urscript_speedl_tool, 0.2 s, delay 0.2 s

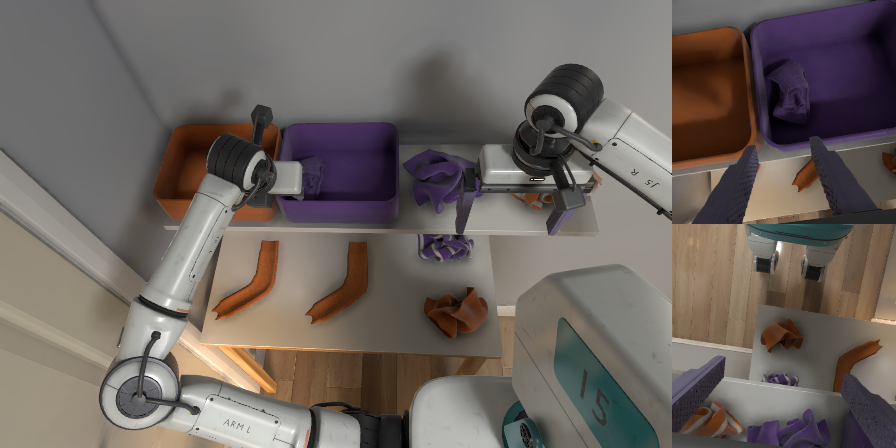R 213 629 362, 0 100 0, -100 0 6, 128. L -160 687 486, 3 90 44, 100 0 -8, 57. Base. Camera 1923, -7 86 51, 100 8 0

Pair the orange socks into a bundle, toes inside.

speedl(in_tool([0.000, 0.000, 0.000, 0.00, 0.00, 0.00]), a=5) # right
rq_move(0) # right
speedl(in_tool([-0.127, -0.071, 0.027, -0.02, 0.19, 0.04]), a=5) # left
rq_move(129) # left
set_base([0.000, 0.000, 0.00])
